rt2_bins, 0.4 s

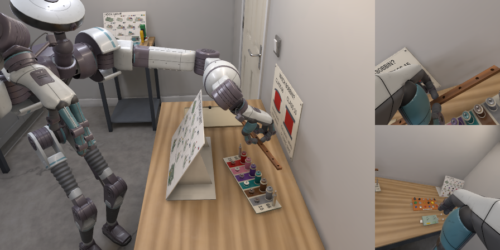R 637 -292 1269, 0 0 -100, 100 0 0, 119, tips 21 -14 152, 30 130 154, 6 130 155. L 832 314 978, 2 5 -100, -56 -83 -5, 2, tips 24 -42 133, 27 -73 135, 9 -56 79. Base. Camera 1231 -547 1643, -56 64 -53, 77 64 -4

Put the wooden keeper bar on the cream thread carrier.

0 128 128 128 128 128 128 0 128 128 128 128 128 128 128 128 128 131 121 121 128 129 131 255 128 128 128 128 128 128 128 128 128 128 128 128
